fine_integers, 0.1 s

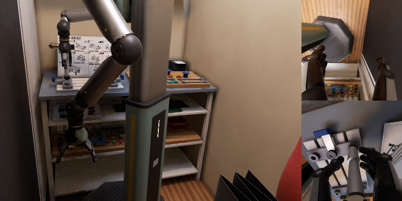R 620 -180 916, -1 -1 -100, 67 -75 0, 40, tips 0 -29 145, 23 27 146, 0 29 147, -23 27 146. L 75 251 671, 0 2 -100, 66 75 1, 126, tips 0 76 145, 23 -74 147, 0 -74 147, -23 -74 147. Base. Camera -645 889 1301, 47 -81 -35, -85 -52 6
62037,-18000,91579,29283,11179,-131,3998,0,-2895,14455,2303,2712,14649,0,2874,14681,-2303,2711,14636,7466,25115,67098,-11113,-29265,-313,12610,0,7572,14487,2303,-7405,14655,0,-7405,14655,-2303,-7405,14655,0,0,0

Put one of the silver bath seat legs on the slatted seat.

62002,-18167,91681,25769,17974,-118,3977,0,-2908,14449,2303,2774,14634,0,2789,14680,-2303,2804,14634,7460,25117,67096,-11113,-29264,-308,12610,0,7576,14485,2303,-7410,14652,0,-7410,14652,-2303,-7410,14652,2,-8,-4
